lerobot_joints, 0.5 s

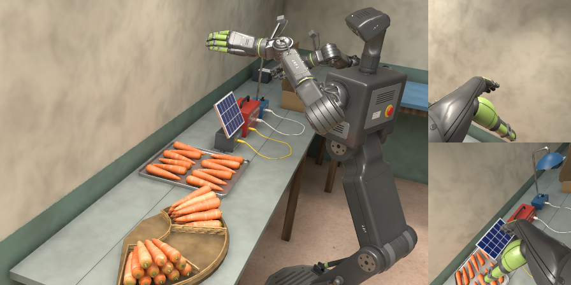R joints 82 33 -63 138 -133 91 -30, 416 17 388, 30 82 -49, 86 -45 -24, 96, tips 15 -12 123, 21 106 124, 4 106 125, -13 107 122, -28 104 102. L joints 76 129 -33 141 67 -52 115, 328 430 560, 89 -18 -42, -35 -85 -39, 96, tips 15 12 123, 21 -106 124, 4 -106 125, -13 -107 122, -28 -104 102. Torso joints 462. Base. Camera -831 1564 915, 65 -64 -41, -66 -74 9
{"right_j1.pos": 81.7, "right_j2.pos": 33.2, "right_j3.pos": -62.5, "right_j4.pos": 137.8, "right_j5.pos": -133.3, "right_j6.pos": 91.3, "right_j7.pos": -30.4, "right_grip.pos": 100, "right_thumb_x.pos": 14.9, "right_thumb_y.pos": -12.0, "right_thumb_z.pos": 123.1, "right_index_x.pos": 21.1, "right_index_y.pos": 105.6, "right_index_z.pos": 124.2, "right_middle_x.pos": 3.9, "right_middle_y.pos": 106.3, "right_middle_z.pos": 125.3, "right_ring_x.pos": -12.5, "right_ring_y.pos": 106.7, "right_ring_z.pos": 121.6, "right_little_x.pos": -28.2, "right_little_y.pos": 104.4, "right_little_z.pos": 102.2, "left_j1.pos": 76.5, "left_j2.pos": 128.7, "left_j3.pos": -33.4, "left_j4.pos": 141.2, "left_j5.pos": 66.8, "left_j6.pos": -52.0, "left_j7.pos": 115.2, "left_grip.pos": 100, "left_thumb_x.pos": 15.0, "left_thumb_y.pos": 12.0, "left_thumb_z.pos": 123.1, "left_index_x.pos": 21.1, "left_index_y.pos": -105.6, "left_index_z.pos": 124.2, "left_middle_x.pos": 4.0, "left_middle_y.pos": -106.2, "left_middle_z.pos": 125.3, "left_ring_x.pos": -12.6, "left_ring_y.pos": -106.9, "left_ring_z.pos": 121.5, "left_little_x.pos": -28.1, "left_little_y.pos": -104.4, "left_little_z.pos": 102.2, "t1.pos": 462.3, "forward.pos": 0.0, "left.pos": 0.0, "turn_left.pos": 0.0}

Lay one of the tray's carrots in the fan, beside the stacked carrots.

{"right_j1.pos": 81.7, "right_j2.pos": 33.1, "right_j3.pos": -62.6, "right_j4.pos": 137.6, "right_j5.pos": -133.3, "right_j6.pos": 91.3, "right_j7.pos": -30.4, "right_grip.pos": 100, "right_thumb_x.pos": 14.9, "right_thumb_y.pos": -12.0, "right_thumb_z.pos": 123.1, "right_index_x.pos": 21.1, "right_index_y.pos": 105.6, "right_index_z.pos": 124.3, "right_middle_x.pos": 3.9, "right_middle_y.pos": 106.3, "right_middle_z.pos": 125.3, "right_ring_x.pos": -12.6, "right_ring_y.pos": 106.7, "right_ring_z.pos": 121.6, "right_little_x.pos": -28.2, "right_little_y.pos": 104.3, "right_little_z.pos": 102.2, "left_j1.pos": 76.5, "left_j2.pos": 128.6, "left_j3.pos": -33.7, "left_j4.pos": 141.1, "left_j5.pos": 66.6, "left_j6.pos": -51.8, "left_j7.pos": 115.2, "left_grip.pos": 100, "left_thumb_x.pos": 15.0, "left_thumb_y.pos": 12.0, "left_thumb_z.pos": 123.1, "left_index_x.pos": 21.1, "left_index_y.pos": -105.6, "left_index_z.pos": 124.2, "left_middle_x.pos": 4.0, "left_middle_y.pos": -106.2, "left_middle_z.pos": 125.3, "left_ring_x.pos": -12.6, "left_ring_y.pos": -106.9, "left_ring_z.pos": 121.5, "left_little_x.pos": -28.2, "left_little_y.pos": -104.4, "left_little_z.pos": 102.2, "t1.pos": 462.3, "forward.pos": 4.1, "left.pos": 9.6, "turn_left.pos": -1.7}
